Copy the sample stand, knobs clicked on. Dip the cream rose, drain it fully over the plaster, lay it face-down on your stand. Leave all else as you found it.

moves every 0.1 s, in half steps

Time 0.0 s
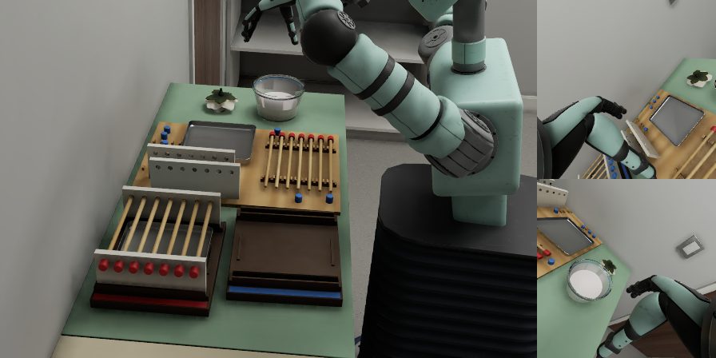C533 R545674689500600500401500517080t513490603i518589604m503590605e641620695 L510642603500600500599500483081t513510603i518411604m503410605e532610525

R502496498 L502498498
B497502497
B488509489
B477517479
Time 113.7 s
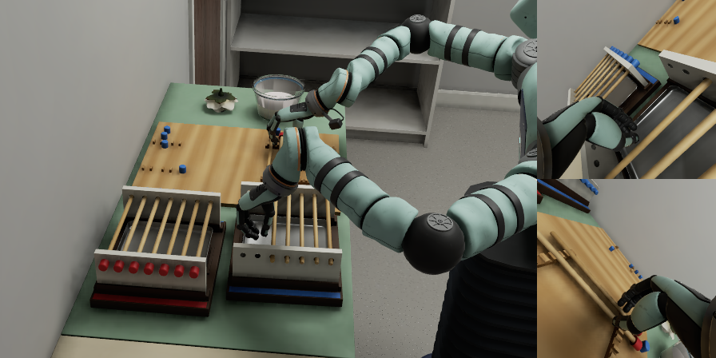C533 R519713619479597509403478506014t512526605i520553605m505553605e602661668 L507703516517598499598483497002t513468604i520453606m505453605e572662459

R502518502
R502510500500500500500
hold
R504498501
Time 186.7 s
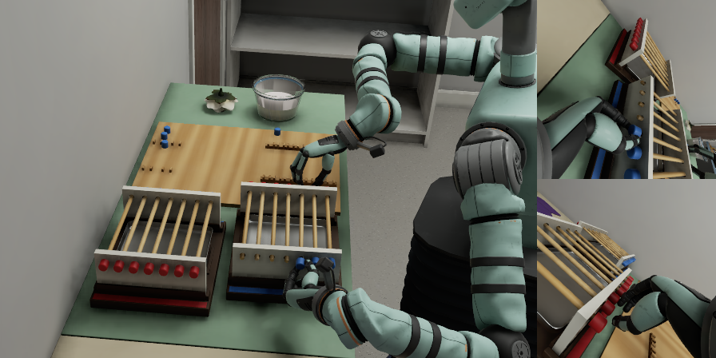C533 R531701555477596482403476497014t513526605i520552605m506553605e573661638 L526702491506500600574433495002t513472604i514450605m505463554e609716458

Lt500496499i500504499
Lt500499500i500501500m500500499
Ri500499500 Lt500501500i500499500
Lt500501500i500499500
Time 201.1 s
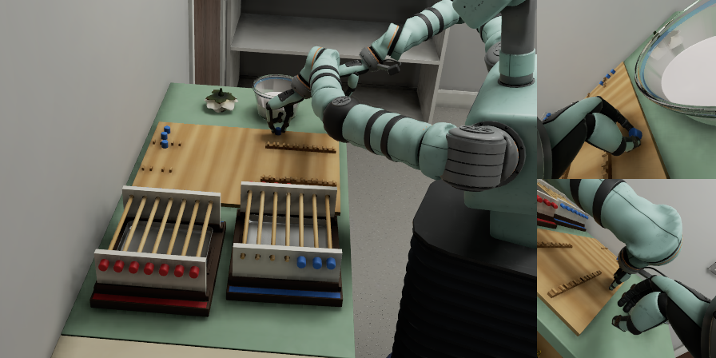C533 R552700651477596482403476499014t513526605i520553605m506553605e648648697 L517716641500600500598500519004t513474604i513451605m506463556e549671571

R474490466 L499456492502500500500
R458482449 L485442484508498497500
R445480433 L469432477513496496500m500499500
R443480421 L460430460519496494500
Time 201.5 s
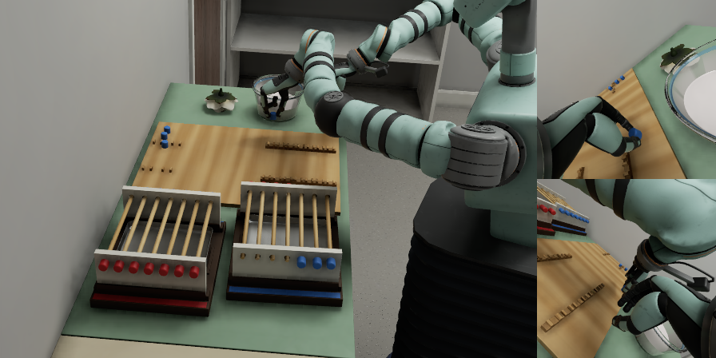C533 R542697639477596482403477499014t513526605i520553605m506553605e633650696 L512703638502600507598497521005t513474604i513450606m506463554e544666567

R446482416 L459436442523494494500
R453484411 L470452422525494491500t501492498i501508498
R461488407e407508460 L483470406525494491500t501491498
R465490405 L490482398525494491500t501489497i502510497m500500499
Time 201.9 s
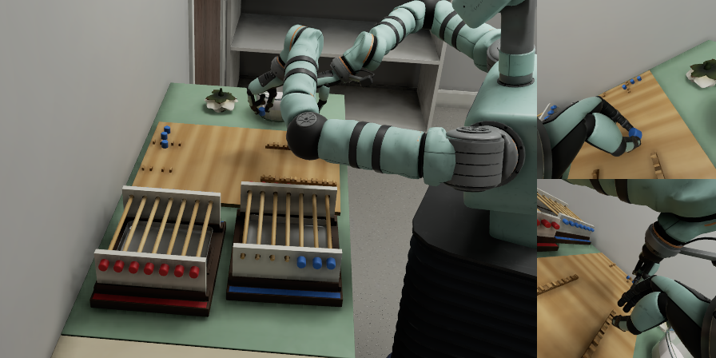C533 R532695619477596483403477499014t513526605i520553605m506553605e611653689 L506694621506596527596487524005t513474604i513450606m506462555e531667546

R468492404 L494488397523494492500t501489497i502512496
R472496403500498502500 L494490397523492492500t501488496i502513495m500500498
R476498403 L492490400523492492500t501487496i502514495
R480498402 L494490399523494492500
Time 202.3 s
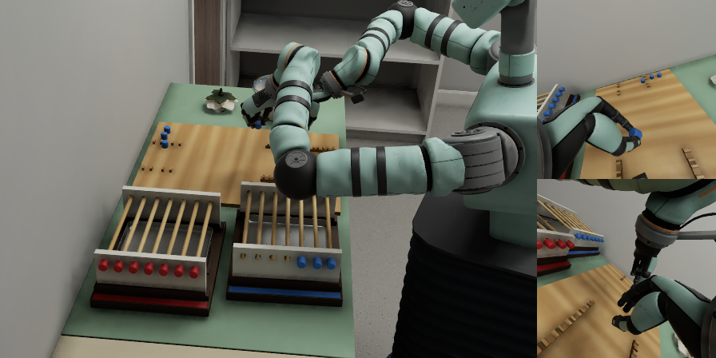C533 R525695598477596483403476498014t513526605i520553605m506553605e593655675 L504692599509589545594477525004t513473604i513451606m506462553e525672518

R482500402e435502422 L494490399525494489500i502513495
R484502401e443500421 L494490399525494489500
R488504402498498500500 L496490399523494492500
R501512402 L496492399523494492500e543524391
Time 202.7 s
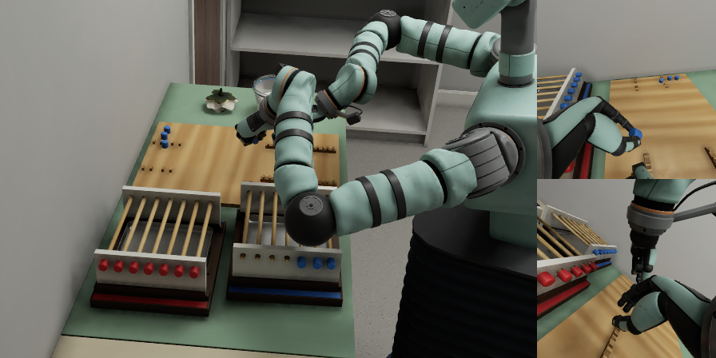C533 R521697575477596482403477497014t513526605i520553605m506553605e580655657 L503690577512578561591467524004t513474604i513451606m506462553e529676492

R512518408 L496494401523494492500e552526395
R516518422 L499494403523494492500e561520398
R519518436 L501494402523494492500e568516404
R513510451 L501492402523494494500e576518413
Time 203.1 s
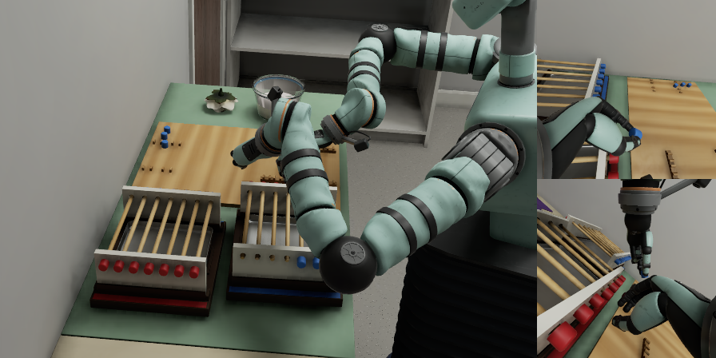C533 R524701558477596482403476497014t513526605i520553605m506553605e574658642 L502688555513565575588457521004t513474604i513451606m506462553e543681468

R506502464 L503494404523494494500e580524425
R503496483 L503496404523494492500e581532441
R504496497 L503496402523494492500e579540455
L503496404523494492500e574544468
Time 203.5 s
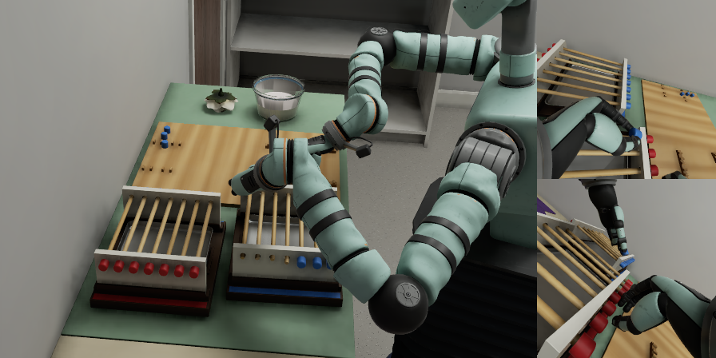C533 R525701555477596482403476497014t513526605i520552605m506553605e573658637 L502687533513549586584449517004t513474604i513451606m506462553e562687453

L503498402523494492500e567544478
L503498402523494492500e562540485
L503498404523494492500e555534490
Ri500501501 L507500403525494491500e550528493
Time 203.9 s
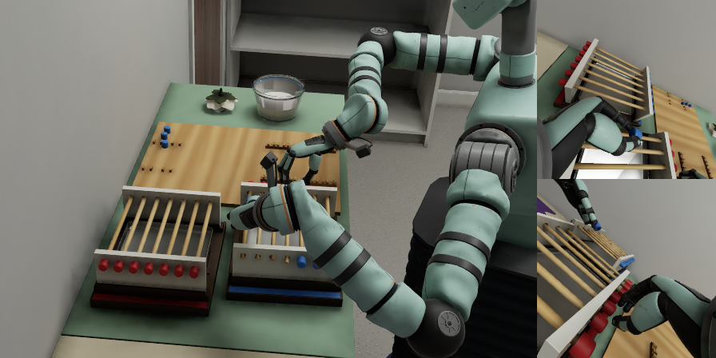C533 R524701555477596482403476497014t513526605i520552605m506553605e573659637 L502686511511532594581442511004t513474604i513451606m506462553e576695449

L511504404525494491500e548526495
L522512409523494492500e553528499
L535524414525494491500
L550534426525494491500
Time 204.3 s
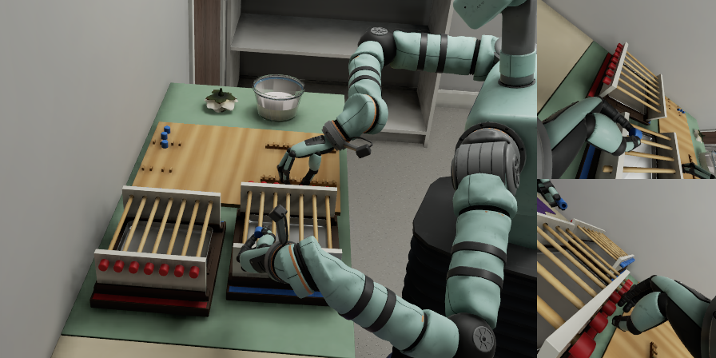C533 R524701555477596482403476497014t513526605i520553606m506553605e573658637 L508689491507513599577436503004t513474604i513451606m506462553e589701448

L560542438521494492500
Ri501500500 L555546457517496495500e562536517
L545546478515498495500e545536522
Ri501499499 L527540501e524530522
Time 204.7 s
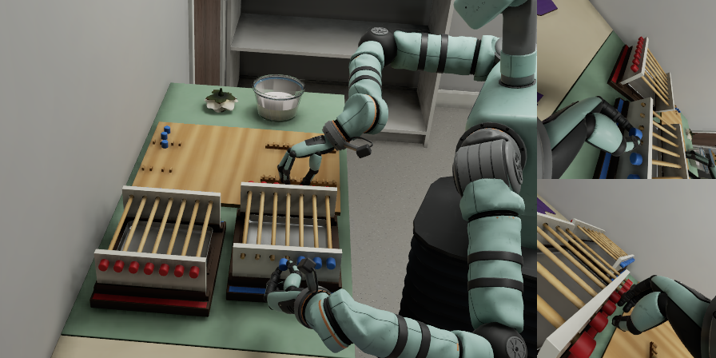C533 R525701555477596482403476497014t513526605i520553606m506553605e573659637 L518699483503500600574433498004t513474604i513451606m506462553e603708451

L511530518
L503514516t501489497i502511496
Ri500501500 Lt500493498i501507498
L502498502t500494498i501506498m500500501
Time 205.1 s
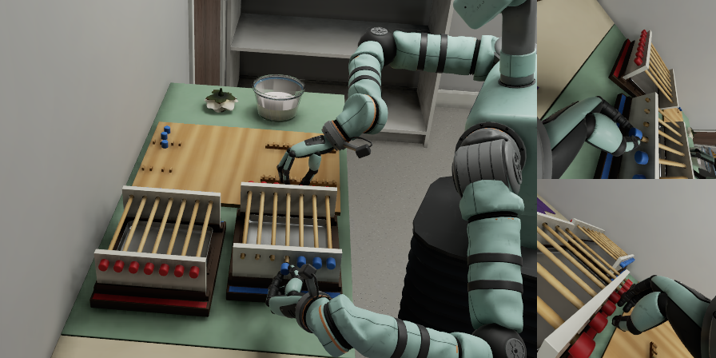C533 R524701555477596482403476497014t513526605i521552605m506553605e573659637 L519702485504500600574433497005t513474604i513450606m506462553e604711453

Lm500500502
hold
hold
Ri499501501
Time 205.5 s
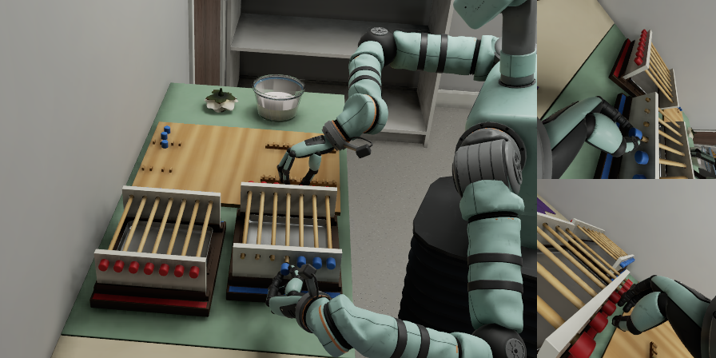C533 R524701555477596482403476497014t513526605i520552605m506553605e573659637 L519702485504501600574433497005t513474604i513450606m506462554e604711453

hold
L505496503
R505496503 L505496505
hold
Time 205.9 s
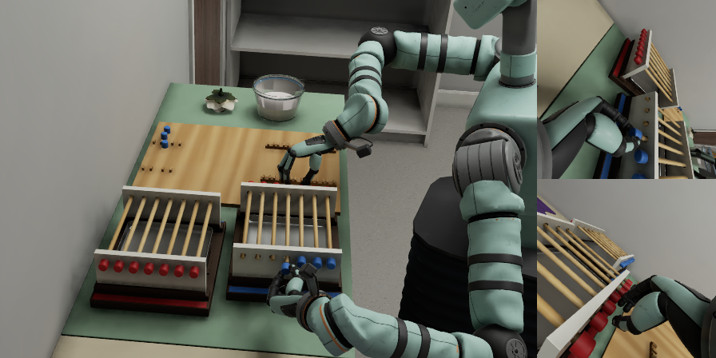C533 R525701555477596482403476497015t513526605i519553606m506553605e573658637 L519702486504501600574433497005t513474604i513450606m506462554e605711453

hold
Ri501499499
L502496502
L503496504
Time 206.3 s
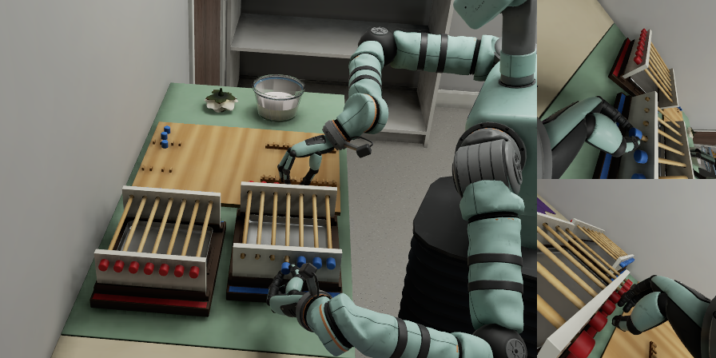C533 R525701555477596482403476497014t513526605i520552605m506553605e573658638 L519702486504501600574433497005t513474604i513450606m506462554e605711453

R500496500 L504498509500498500500
L505498515500496500500
R500496500 L505496517
L503496516
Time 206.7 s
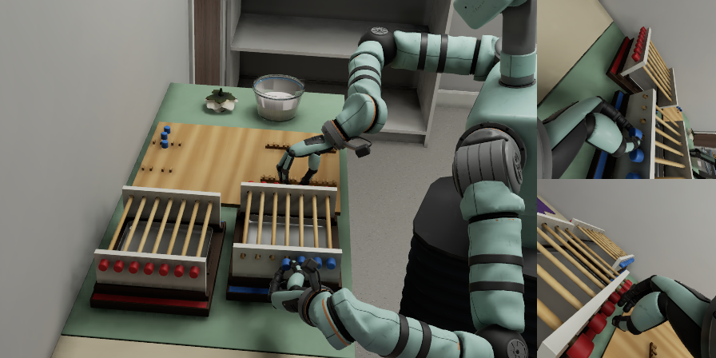C533 R524701555477596482403476497014t513526605i520552605m506553605e573658637 L519702489502501600574433499005t513474604i513450606m506462554e606712454

hold
Ri500501501
hold
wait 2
L503498506
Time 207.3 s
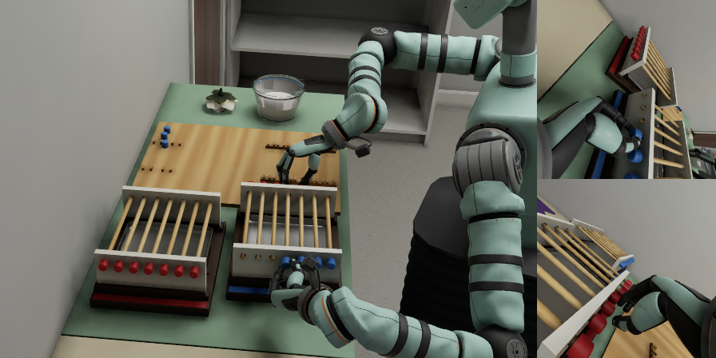C533 R524701555477596482403476497014t513526605i520553606m506553605e573658637 L519702490502501600574433499005t513474604i513450606m506462554e606713455

Ri499500500 L504498509
hold
Lt501494499i501505499
Lt500498500i500502500
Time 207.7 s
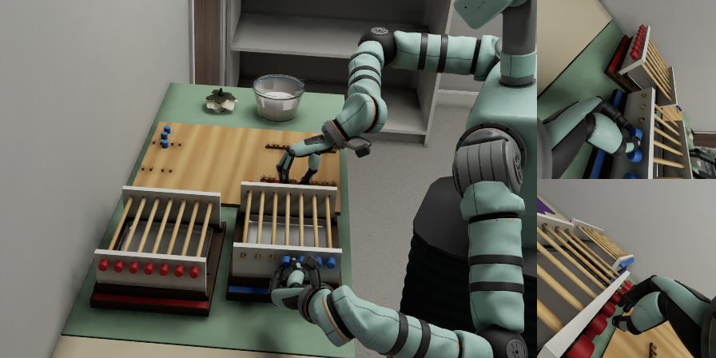C533 R524701555477596482403476497014t513526605i519553606m506553605e573658637 L519702491502501600574433499005t513474604i513451605m506462554e606713455

Ri501500500 Lt500501500i500499500
Lt500502500i500499500
Ri501501499 Lt500502500i500498500
Lt500503500i500497500
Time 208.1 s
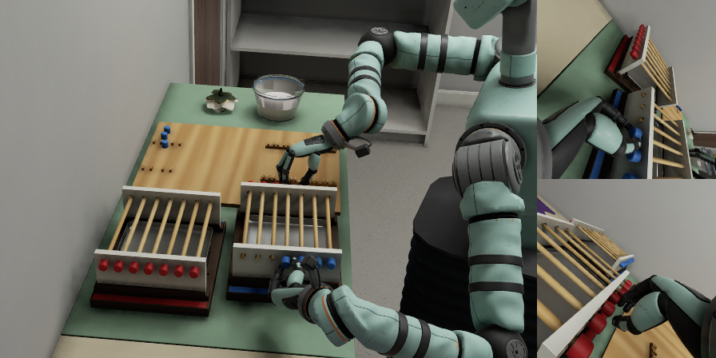C533 R524701555477596482403476497014t513526605i520552605m506553605e573658637 L519702491502501600574433499008t513476604i513449606m506462555e606713455

Li499495500m500500501
Lt500501500m500502503
Ri500500501 Lm500500503
Lt500499500i500498500m500500502
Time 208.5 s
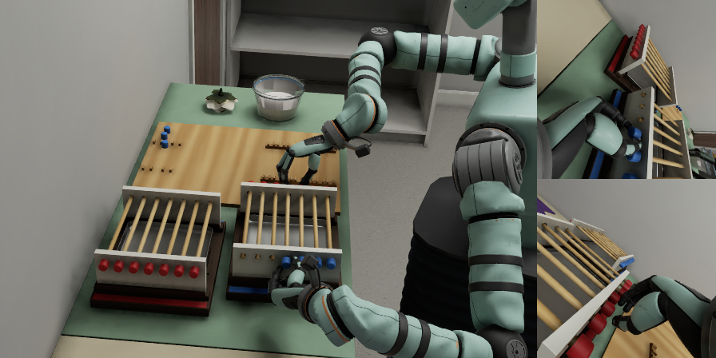C533 R524701555477596482403476497014t513526605i520553605m506553605e573658637 L519702491502501600574433499011t513478604i513445606m506463557e606713455

L502496500m500500502
Ri500499500 L502496487
L502496477
L501496473m499500502
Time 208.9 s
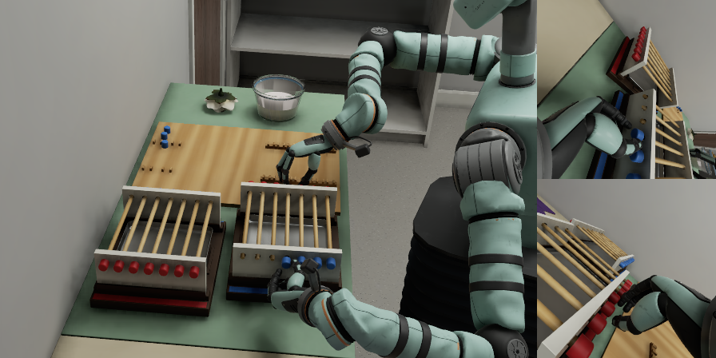C533 R524701555477596482403476497014t513526605i520553606m506553605e573658637 L519702488502501600574433499011t513477604i513444606m506463559e606712454

L502496477
L502498487
Lm500500502
L502496502
Lm500500502
